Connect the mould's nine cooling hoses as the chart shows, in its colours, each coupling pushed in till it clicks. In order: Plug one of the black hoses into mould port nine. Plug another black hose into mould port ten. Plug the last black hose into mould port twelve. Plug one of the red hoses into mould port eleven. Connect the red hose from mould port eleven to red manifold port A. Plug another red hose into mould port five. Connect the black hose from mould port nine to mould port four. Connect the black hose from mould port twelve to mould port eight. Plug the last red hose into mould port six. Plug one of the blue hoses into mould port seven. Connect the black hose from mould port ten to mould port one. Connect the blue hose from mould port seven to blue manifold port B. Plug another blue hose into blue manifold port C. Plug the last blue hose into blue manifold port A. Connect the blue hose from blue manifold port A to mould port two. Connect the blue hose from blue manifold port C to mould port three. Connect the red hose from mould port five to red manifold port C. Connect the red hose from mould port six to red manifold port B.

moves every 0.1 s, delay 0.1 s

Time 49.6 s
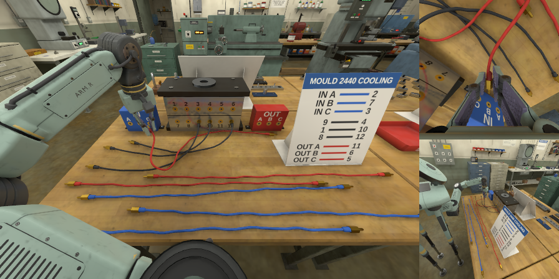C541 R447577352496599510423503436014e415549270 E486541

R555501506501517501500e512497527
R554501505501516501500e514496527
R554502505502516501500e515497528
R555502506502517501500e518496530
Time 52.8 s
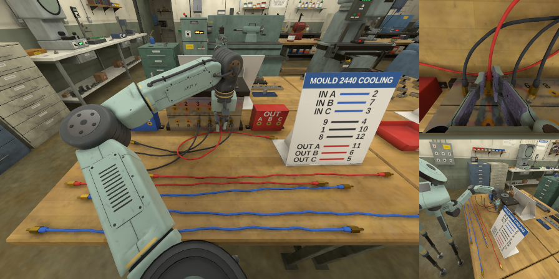C541 R512586369500599516400500498014e440548309 E486541

R500494502
R499496503
R499500503
R499500505
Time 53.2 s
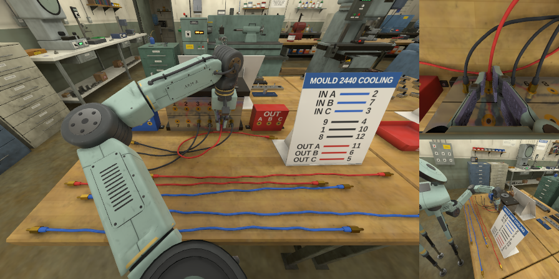C541 R512585369500599516400500499013e441548309 E486541

R499500507
R499500509
R499500509
R499500511e503497501
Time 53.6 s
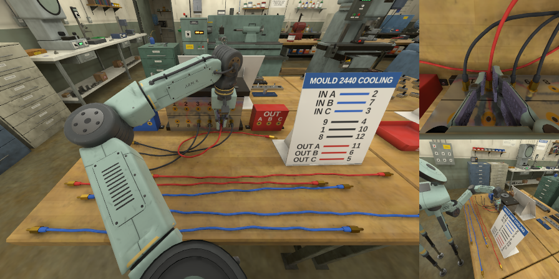C541 R512585371500599516400500499013e442548310 E486541

R499501513
hold
R499500508
R499500505
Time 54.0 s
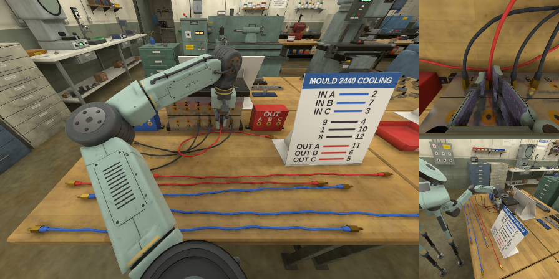C541 R512585373500599517400500499013e442548310 E486541

R499500502
R499500500
R499500499
hold
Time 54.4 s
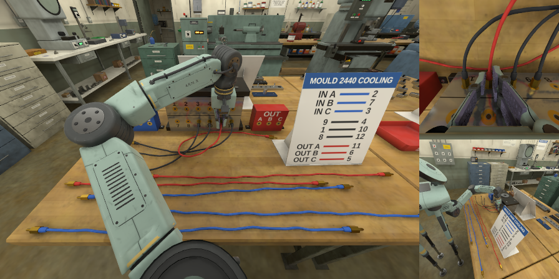C541 R511585373500599517400500499013e442548310 E486541

R500500499500500501500
hold
hold
R499500499500500500513
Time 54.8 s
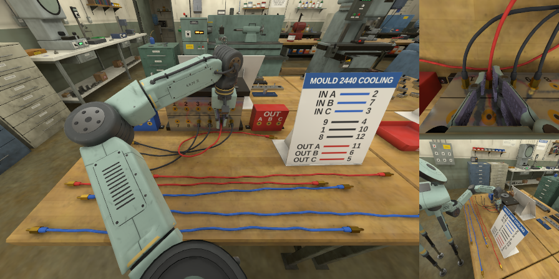C541 R512585372499598517400499499013e442547310 E486541

hold
hold
hold
hold
